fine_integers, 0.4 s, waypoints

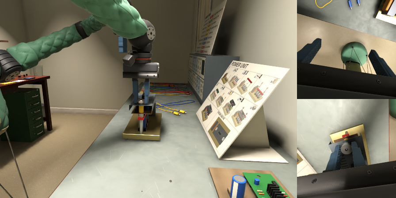R 793 -72 947, 0 0 -100, -99 13 0, 24. L 671 315 1105, 0 0 -100, 0 -100 0, 110. Camera 841 -710 1107, -4 97 -24, 100 4 1
79296,-7222,94685,20692,-23627,87,2388,67144,31484,110479,31409,1,-34,11000

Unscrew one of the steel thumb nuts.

79315,-7178,94646,28666,-12942,9,0,67161,31450,110488,31423,8,-25,11000
